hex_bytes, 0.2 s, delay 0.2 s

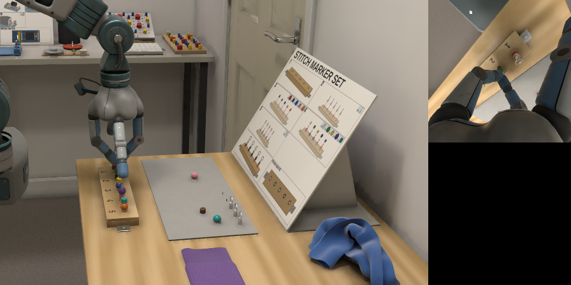R -185 511 1294, 1 100 0, 97 -1 23, 0, tips 0 -3 155, 126 0 136, 0 6 154, -127 0 135. Base. Camera 580, 1 34 94, 100 -4 0

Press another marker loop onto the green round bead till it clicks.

8007FE849800800800FFF800800800800800800800800800800800800800800800
